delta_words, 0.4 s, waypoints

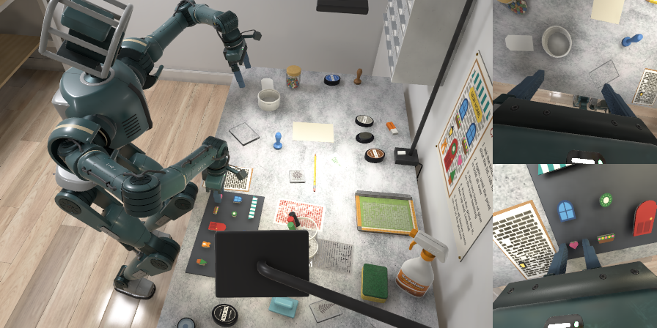R -106 1061 852, 0 100 -1, -19 -1 -98, 29. L -22 903 1284, 26 96 -5, -17 0 -98, 110. Base. Camera 1086, -1 73 68, 100 2 0

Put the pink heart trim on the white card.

R up 1 tipaway 0 close 18 L right 0 B500500500
